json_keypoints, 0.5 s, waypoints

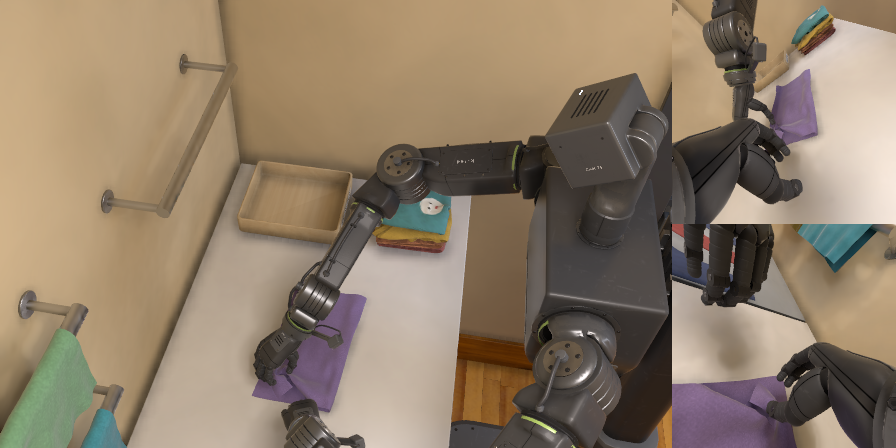R 553 74 853, 0 0 -100, 72 70 0, 26, tips 12 20 104, 18 59 105, 3 59 105, -11 59 102, -24 61 92. L 465 194 883, 2 -4 -100, -41 91 -5, 32, tips 12 -17 104, 17 -61 105, 4 -62 105, -10 -62 102, -23 -63 92. Base. Camera 302 765 2121, 13 -65 -75, -98 -20 0
{"right": {"points": [552.9, 73.7, 972.7, 536.3, 57.9, 852.7, 569.7, 90.3, 852.8], "thumb": [12.5, 19.9, 104.3], "index": [17.7, 58.6, 105.1], "middle": [3.5, 59.3, 105.1], "ring": [-10.7, 59.2, 102.3], "little": [-23.5, 61.0, 91.6]}, "left": {"points": [462.7, 199.7, 1002.4, 454.2, 218.0, 881.3, 475.3, 170.7, 883.8], "thumb": [12.1, -17.1, 104.4], "index": [17.2, -61.4, 105.0], "middle": [3.6, -61.8, 105.4], "ring": [-10.2, -61.5, 102.3], "little": [-23.2, -63.2, 92.1]}, "base": [0.0, 0.0, 0.000]}

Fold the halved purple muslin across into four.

{"right": {"points": [552.7, 79.6, 937.0, 536.2, 63.8, 817.0, 569.4, 96.0, 817.1], "thumb": [12.8, 20.3, 104.0], "index": [17.7, 58.8, 105.1], "middle": [3.5, 58.6, 104.6], "ring": [-10.8, 58.8, 102.4], "little": [-23.5, 60.9, 91.6]}, "left": {"points": [462.8, 199.8, 1002.4, 454.2, 218.1, 881.3, 475.4, 170.7, 883.8], "thumb": [12.2, -17.0, 104.4], "index": [17.2, -61.5, 105.0], "ring": [-10.2, -61.6, 102.3], "little": [-23.2, -62.5, 92.0]}}
